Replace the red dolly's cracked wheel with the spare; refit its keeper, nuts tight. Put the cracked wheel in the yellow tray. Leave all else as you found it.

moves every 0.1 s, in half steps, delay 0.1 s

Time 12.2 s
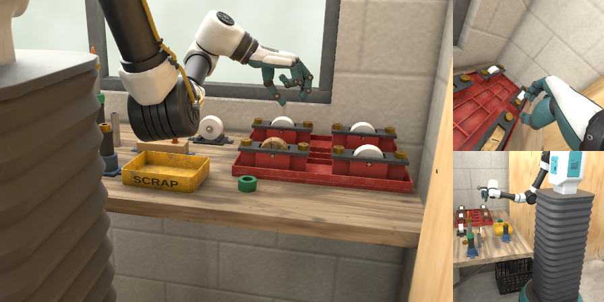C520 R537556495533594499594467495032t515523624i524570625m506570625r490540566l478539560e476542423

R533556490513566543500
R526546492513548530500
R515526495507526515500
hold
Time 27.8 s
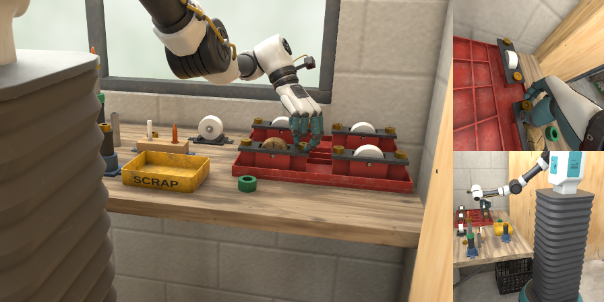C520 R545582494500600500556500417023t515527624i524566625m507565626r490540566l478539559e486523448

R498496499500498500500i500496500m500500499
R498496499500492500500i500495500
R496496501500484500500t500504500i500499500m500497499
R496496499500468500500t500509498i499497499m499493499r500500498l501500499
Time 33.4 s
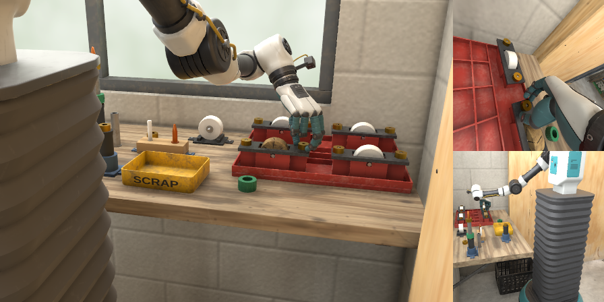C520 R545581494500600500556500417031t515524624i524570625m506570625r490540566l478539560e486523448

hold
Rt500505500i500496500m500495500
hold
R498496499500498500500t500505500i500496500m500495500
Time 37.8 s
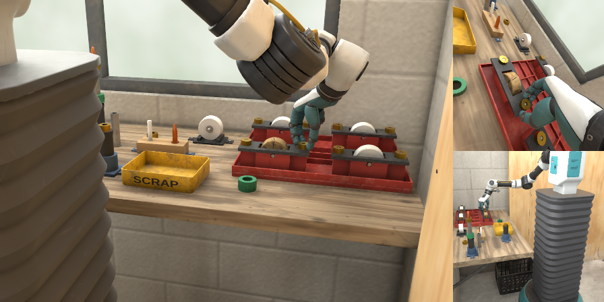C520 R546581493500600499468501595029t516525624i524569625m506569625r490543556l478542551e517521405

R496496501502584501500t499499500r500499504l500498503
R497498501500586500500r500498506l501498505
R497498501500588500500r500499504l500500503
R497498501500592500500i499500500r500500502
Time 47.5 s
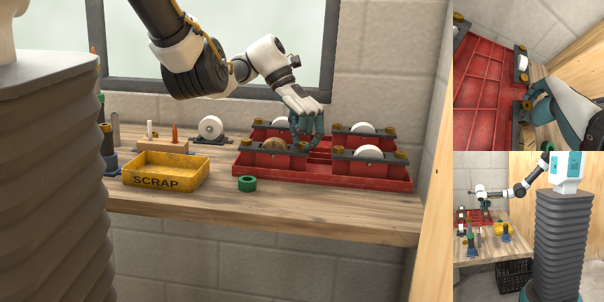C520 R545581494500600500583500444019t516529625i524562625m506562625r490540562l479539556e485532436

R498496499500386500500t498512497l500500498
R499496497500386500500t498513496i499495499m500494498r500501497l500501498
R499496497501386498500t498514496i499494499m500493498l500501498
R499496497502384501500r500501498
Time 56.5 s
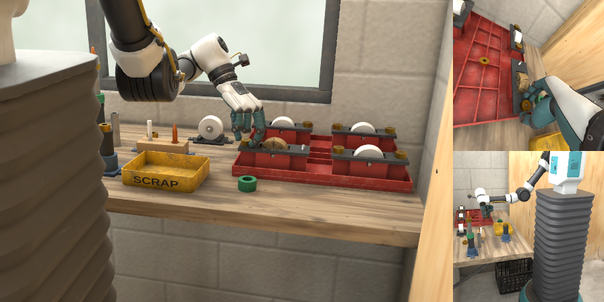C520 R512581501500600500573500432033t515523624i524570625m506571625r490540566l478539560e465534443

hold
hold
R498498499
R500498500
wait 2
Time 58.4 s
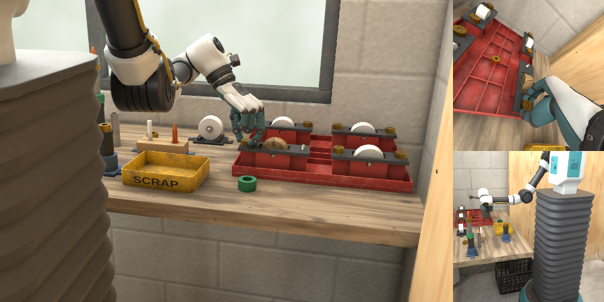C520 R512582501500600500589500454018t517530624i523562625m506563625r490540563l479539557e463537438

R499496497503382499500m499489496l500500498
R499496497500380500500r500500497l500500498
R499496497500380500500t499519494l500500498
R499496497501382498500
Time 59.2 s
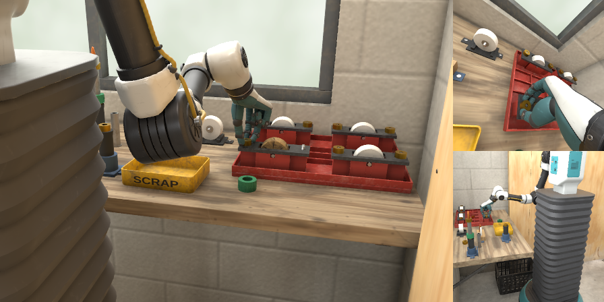C520 R512582501500600499547500588017t517529624i524562625m505562625r490541557l478541552e476547405

R500496500501388503500t498519494r500501499l500501499
R500494500499388502500
R500494500499390502500
R500494500499392502500
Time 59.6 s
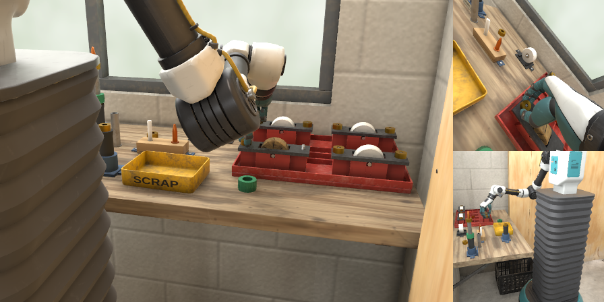C520 R512582501501600500482500598017t516529624i524562625m505562625r490542556l478541551e496539401

R500494500499390502500
R500494500499390502500
R500494500499386502500
R502494501500382500500
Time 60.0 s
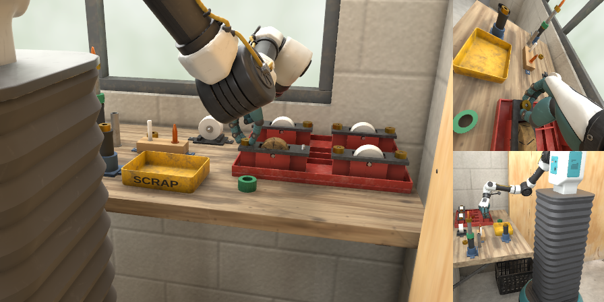C520 R512582501501600500416501554017t516529624i524562625m505562625r490542556l478542551e502532415

R500494500499388502500
R499494502497404501500t497518494r499501499
R497492501497430501500
R498492499498462499500
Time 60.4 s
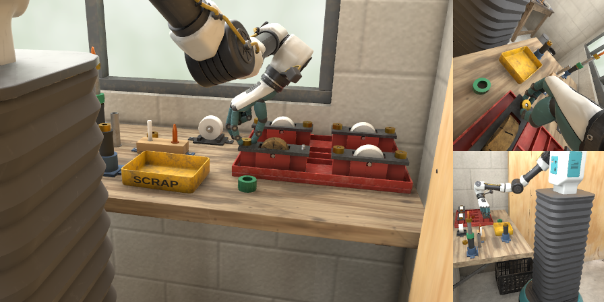C520 R512582501500600501401500488017t516530624i524562625m505562625r490543556l478542551e496524439

hold
hold
hold
R497492501498504499500t499510497i499494498m500494498
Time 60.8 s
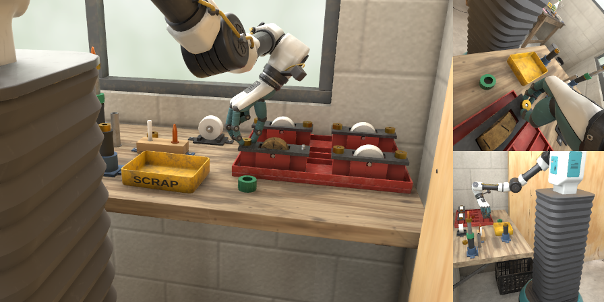C520 R512582501500600501403500477017t515530624i524562625m505563625r490543556l478542551e494521444

R497492501498512499500t500501500i500499500m500499500
R498492499500538500500t500498500i500502500m500502500
R500492500500566500500t500496500i500504500m500504500
R499492497499594502500t500494500i499506500m500506500r500499502l500499501
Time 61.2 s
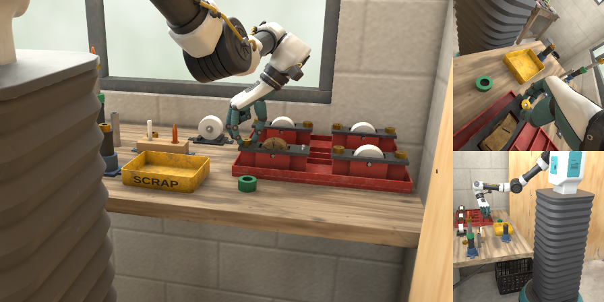C520 R512581501501600501401501487020t516529624i525564626m505564626r490543556l478542551e495523442

R499492497499610502500i499506499m500506499r500499504l500499504
R496494494499616502500t500498501i499504500m501503500r501497504l501497504
R495494496501614503500i500501500r500500505l501499505
R494496498501612503500r500499503l500500503
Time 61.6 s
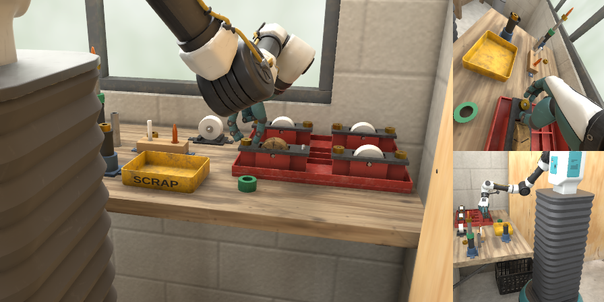C520 R512581501501600500419501559032t515523624i524571625m506570625r490541560l478539555e502531419

R496496499501610503500i500499500l500500503
R498498499500610500500r500500502
R498498499500610500500r500500502l501500502
R497498501500610500500r500500502
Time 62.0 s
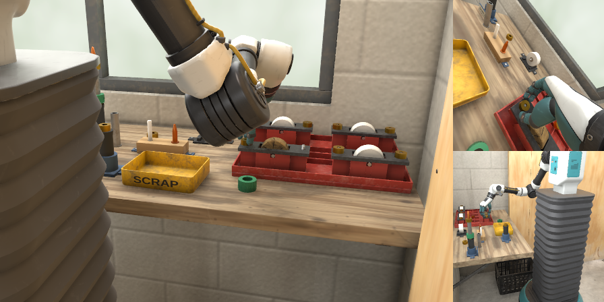C520 R512580501500600500480500598031t515524625i524570626m506570625r490541563l478539558e499537402

R500498500500612500500r500500502l501500501
R500500500498614499500r500500502
R500500500498618499500
R497500501498620499500
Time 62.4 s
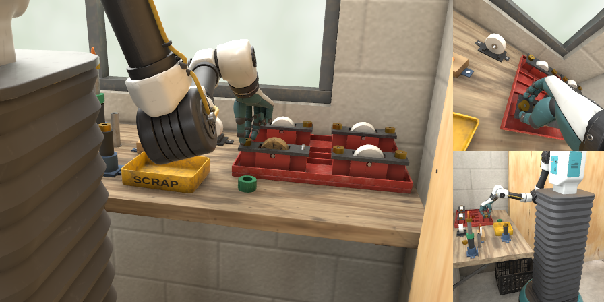C520 R512580501499600501551500586031t515524625i524570626m506570625r490541565l479539559e482545402

R497500501498620499500
R497500501496620499500
R498500499496620499500
R498500499498620499500
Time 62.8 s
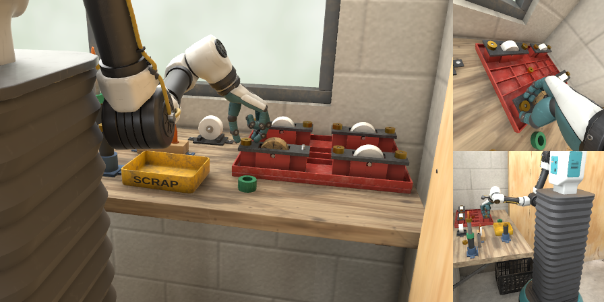C520 R512581501499600501597501525031t515524625i524570626m506570625r490541566l479539559e465547416

R498500499498620499500
R498498499498614499500
R496498499496598499500
R497498497498570499500
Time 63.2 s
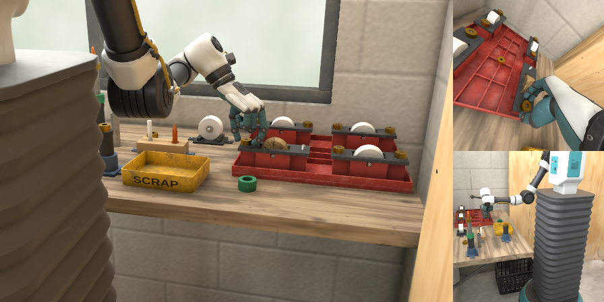C520 R512581501500600501587501450031t515524625i524570626m506570625r490541566l479539559e463539435

R497496497498536499500
hold
hold
hold
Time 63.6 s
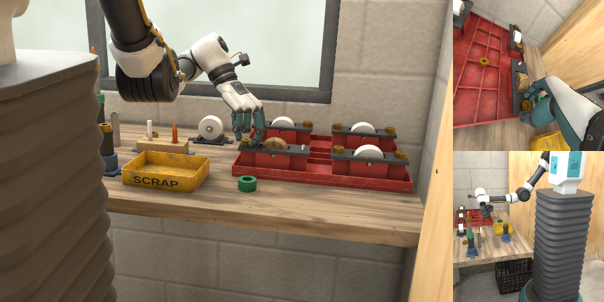C520 R512581501501600500573500432031t515524625i524570626m506570625r490541566l479539559e465534443

Rt500506500i500494500m500495500
hold
Rt500506500i500494500m500494500
R498496499499498502500i500494500m500494500
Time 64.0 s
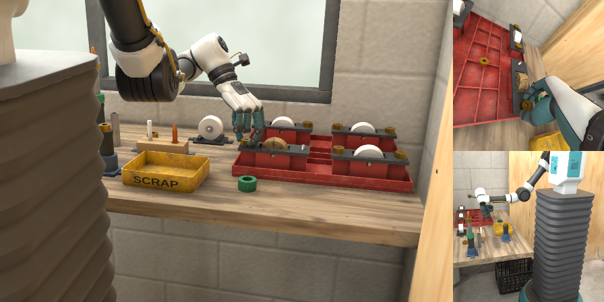C520 R512581501500600500573500432022t515528625i524565626m506566626r490541566l479539559e465534443

Rt500500499i500494500m500499500
R498496499500498500500t500504499i500498499m500498499
R498498499501492498500t500511497i499497498m500496498r500500499l500500499
R498498499500484500500t501516496i499495498m500494497r500500497l500500497
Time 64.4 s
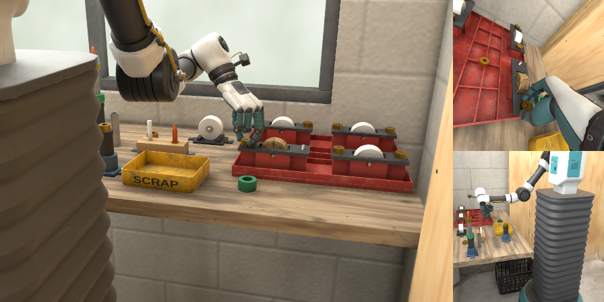C520 R512581501500600500574500432021t515528625i524562626m506564626r490541566l479539559e465534443

R498496499500468500500t501512497i499495499m500495498l501500497
R499496497502448501500i499495499r500500497
R499496497502420501500m500494498r500500497l501501498
R499496497502398501500t501512497l500500498
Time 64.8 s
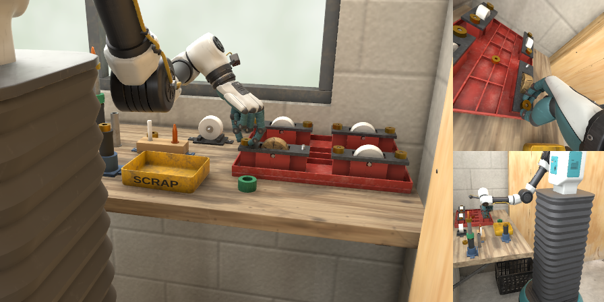C520 R512581501499600500589501454019t515530625i524563626m506564625r490540562l479539556e463537438

R499496497501384498500r500500497l500500498
R499496497501380498500i499494498r500500497l500500498
R500496500501380498500t500514496l500501498
R500496500502380501500t500516495i499493497m499494497r500501497l500501498
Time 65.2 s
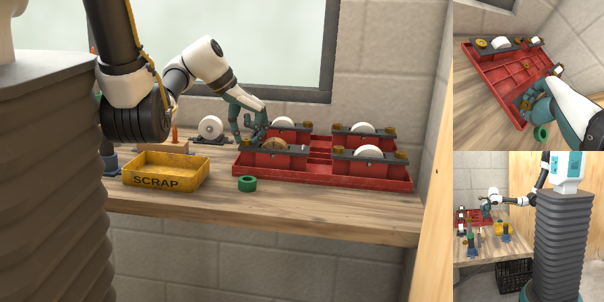C520 R512581501499600500596501529019t516529625i524563626m507563625r490540559l479540554e463546420

R500496500502382501500i499494498l500501498
R500496500502380501500
R500496500503382499500m500494498r500501499l500501499
R500496500502384501500
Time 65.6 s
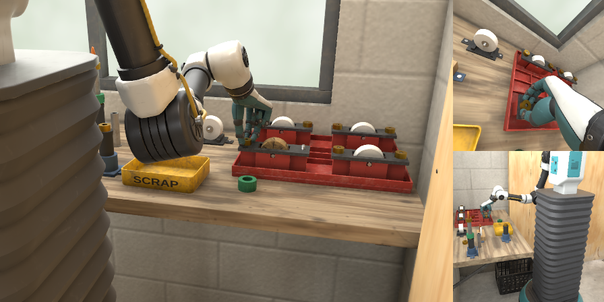C520 R512581501500600500555501583018t516530625i524563625m506563625r490541557l478541552e477546405

R500496500500388500500
R500496500500390500500i499493498r499502499
R499496502499390502500
R499496502499392502500
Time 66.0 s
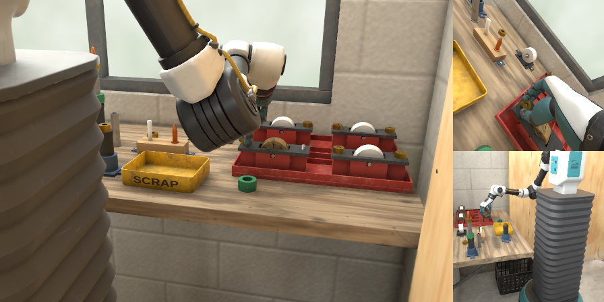C520 R512581501501600500474500596018t516530624i524563625m506563625r490543556l478542551e496539401

R499496502499390502500
R499496502499388502500
R499496502499386502500t499515496
R499496502499382502500
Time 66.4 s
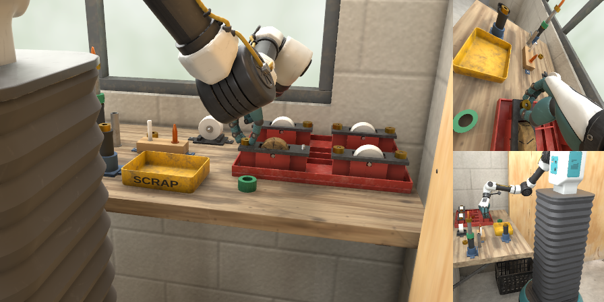C520 R512581501501600500416501554018t517530624i524563625m506563625r490543556l478542551e502532415

R497496501499388502500
R497494501497402501500
R496494499497428501500t498514496i498491498
R496494499497462501500
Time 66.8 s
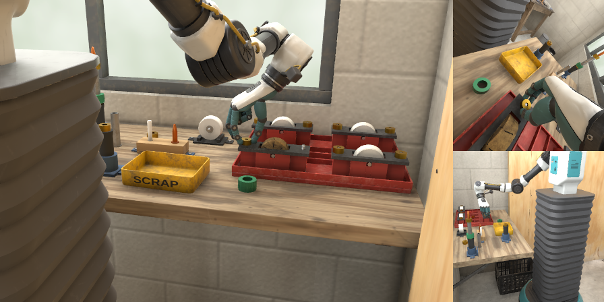C520 R512581501500600501401500488018t517531624i524564626m506564625r490543556l478542551e496524439

hold
hold
R496494499498500499500
hold
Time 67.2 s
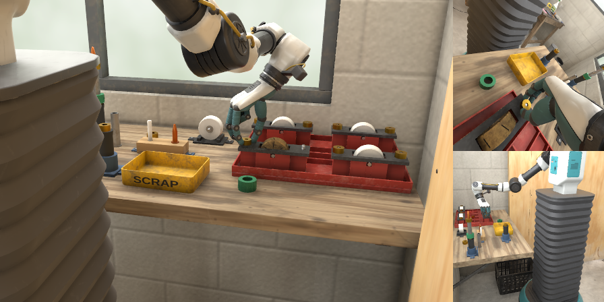C520 R512581501500600501403500478018t516531624i524564626m506564625r490543556l478542551e494521444

Rt498511497i499493498m500494498
R496494501498504499500t499504499i500497499m500498499
R496494499498510499500t500499500i500501500m500501500
R498494499500536500500t500497500i500503500m500503500
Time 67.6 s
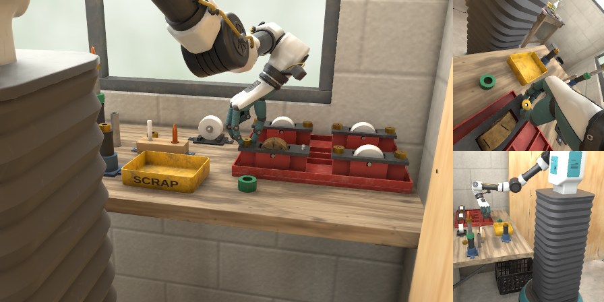C520 R512581501500600500402500479019t516530625i524564626m506564626r490543556l478542551e494521445

R498494499500564500500t500495500i499505500m500505500
R497494497499590502500t499494500i499506500m500506500r500499502l500500502
R498494495499608502500t499496500i499505499m500503500r500498506l500499504
R496494494499614502500i500502500r500498504l501497505
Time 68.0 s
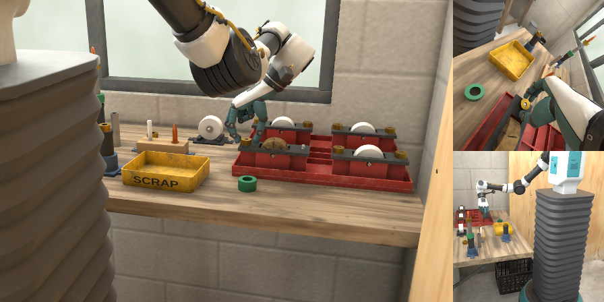C520 R512581502501600500401501514028t516526625i523569626m506569626r490543556l478542551e498527433

R495494496499616502500i500499500r500498506l501498505
R494496498501612503500r500499505l500500503
R496498499502610501500r500499505l500500503
R498498499500608500500r500500502
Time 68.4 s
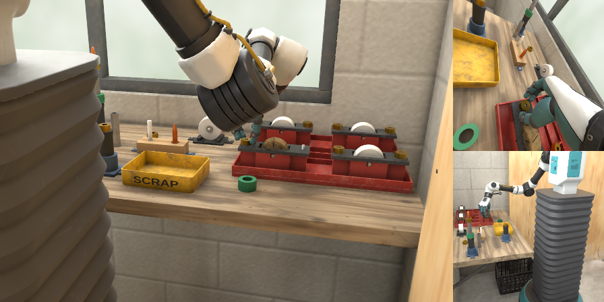C520 R512580501500600500445500584031t515524625i523570626m506570625r490540564l478540557e503533409

R497498501500608500500r500500501
R497498501500610500500l501500501
R500500500500610500500
R500500500499614497500
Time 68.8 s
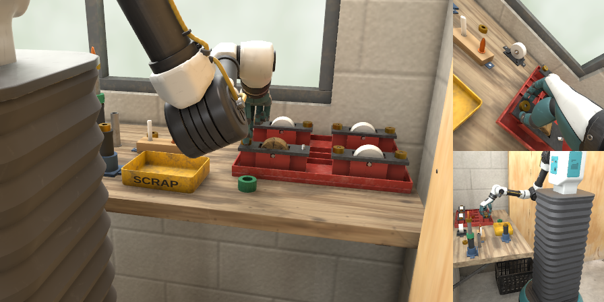C520 R512580501499600501514500599031t515524625i523570626m506570625r490540566l478539559e492541400

R500500500496616499500
R498500499496618499500
R498500499498620499500
R498500499496620499500
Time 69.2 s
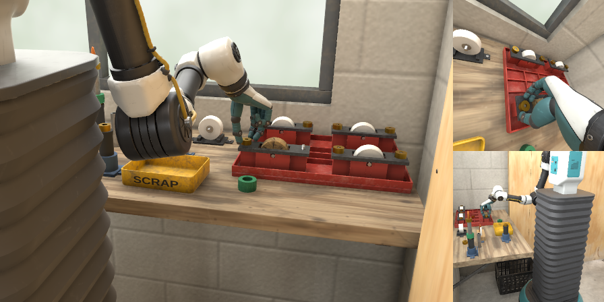C520 R512580501499600501579501561031t515524625i523570626m506570625r490540566l479539559e472547408

R497500501496620499500
R497500501496620499500
R496500499496620499500
R496498499496614499500
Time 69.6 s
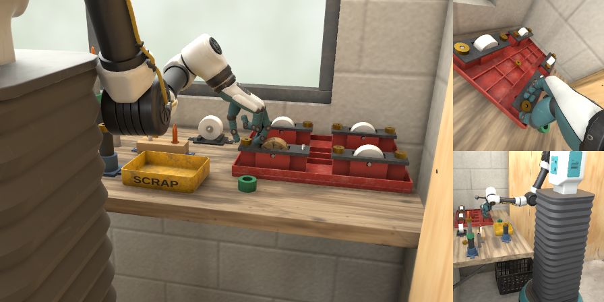C520 R512581501499600501599501487031t515524625i523570626m506570625r490540566l479539559e463544425

R496498499496596499500
R496496499498572499500
R499496497498540499500
hold
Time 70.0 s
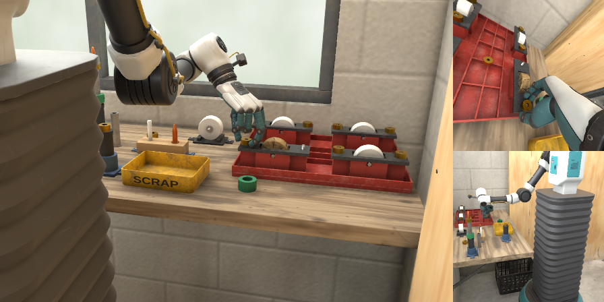C520 R512581501500600500575500434031t515524625i523570626m506570625r490540566l479539559e464535442

hold
hold
Rt500505500i501495500m500496500
R498496499500498500500t500506500i501494500m500495500
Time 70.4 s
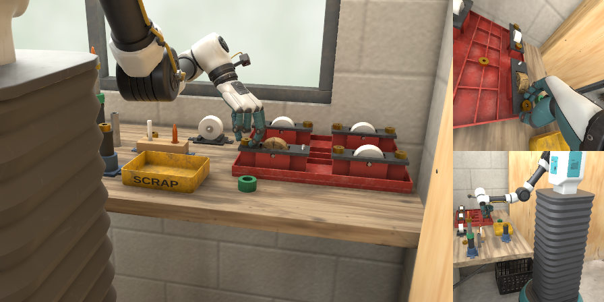C520 R512581501500600500573500431031t515524625i523570626m506570625r490540566l479539559e465534443

Rt500506500i500493500m500495500
Rt500505500i500493500m500494500
R497496497500498500500t500500499i500493500m500494500
Rt500504499i500497499m500498499
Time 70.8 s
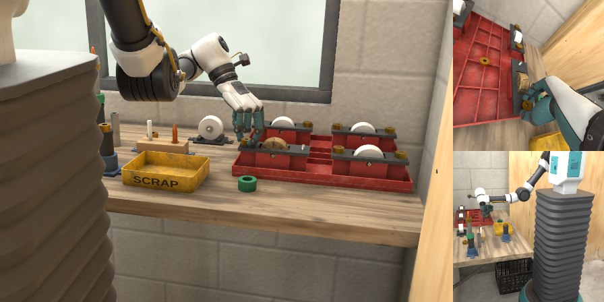C520 R512581501500600500573500432020t515528625i524563626m506564626r490540566l479539559e465534443

R496498499500492500500t500510497i499496498m500497498r500500498l500500499
R496498499500484500500t501517496i498494497m500495497r500500497l500500497
R496496499500468500500t501517495m500494497l501500497
R499496497502448501500i498492497m500493497r500500497
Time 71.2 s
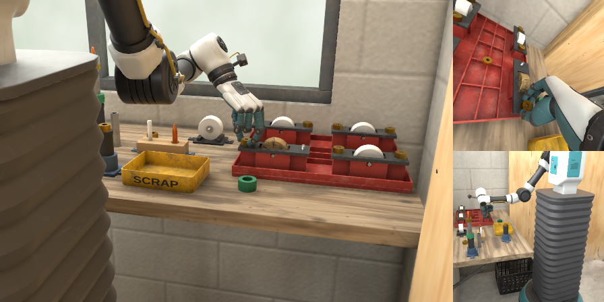C520 R512581501500600500578500438018t516530624i524562626m506564625r490540564l478539558e464535442

R499496497502420501500r500500497l501501498
R499496497502396501500t499514496l500500498
R499496497501384498500i499492498r500500497l500500498
R499496497501380498500r500501497l500500498
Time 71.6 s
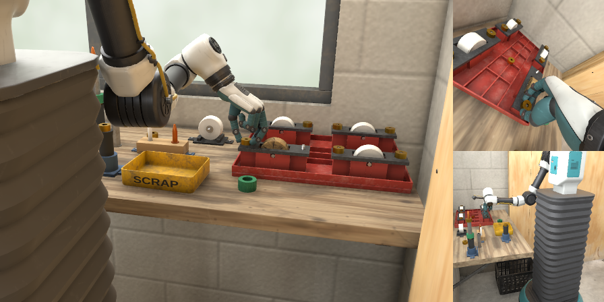C520 R512581501499600500599501489018t516530624i524562625m506564625r490540561l479540555e462542430

R499496497501380498500
R499496497503380499500r500501498l500501498
R501496498502378501500
R501496498502378501500
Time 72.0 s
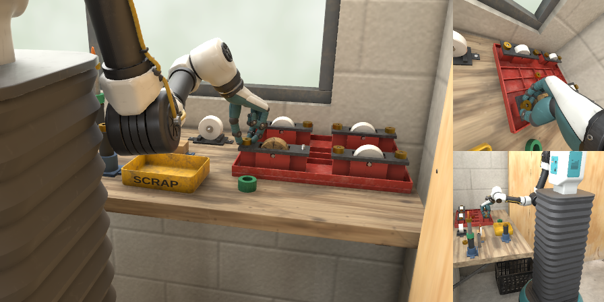C520 R512581501500600500578500563018t516530624i524562626m506563625r490541558l478540553e468547412

R501496498502382501500r500501499l500501499
R501496498502384501500
R500496500500388500500
R500496500500390500500t498515496r500501499
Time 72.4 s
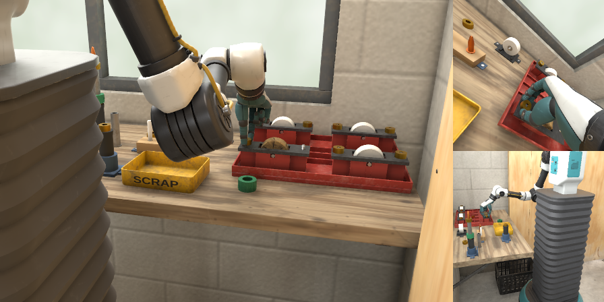C520 R512581501500600500510500599018t517530624i524562626m507564625r490542557l478542552e487543401

R500496500499390502500
R502496501501390503500
R502496501501390503500
R502496501499388502500
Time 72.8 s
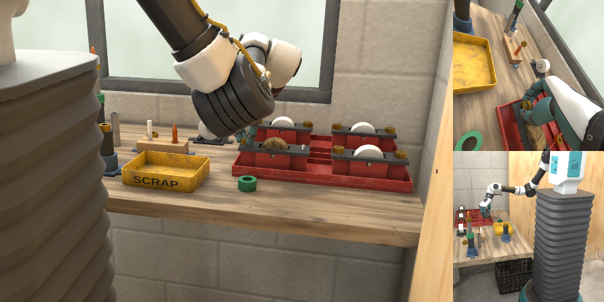C520 R512581501501600500441500581018t516530625i524562626m507564625r490542556l478542551e501535406

R501496503499386502500
R501496503500384500500
R499494502499388502500
R497494501499402502500
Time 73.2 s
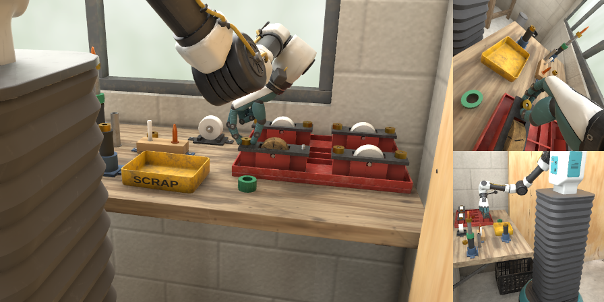C520 R512581501501600501402501518018t516530624i524563626m507564625r490542556l478542551e500529427

R497494501497430501500
R497494501498462499500
hold
R496494501
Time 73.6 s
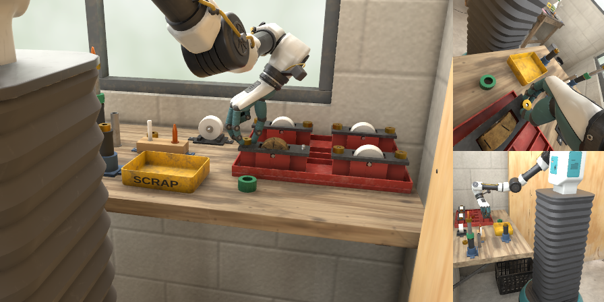C520 R512581501500600500403500477018t516530624i524563626m507564625r490542556l478542551e494521444

hold
Rt498511497i499493498m500494498
R497494501500504500500t499504499i500497499m500498499
R497494501500512500500t500499500i500501500m500501500
